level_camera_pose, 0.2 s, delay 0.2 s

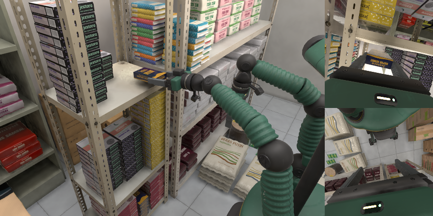R 323 589 808, 0 100 0, -62 0 -78, 110. L -22 423 880, -77 18 61, -62 0 -78, 75. Base. Camera 1476, 0 55 83, 100 0 0
R581647452500600500438500422110 L495606470423518561438500422075 B500500500

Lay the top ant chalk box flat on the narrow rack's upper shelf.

L483609479423517561438500422073
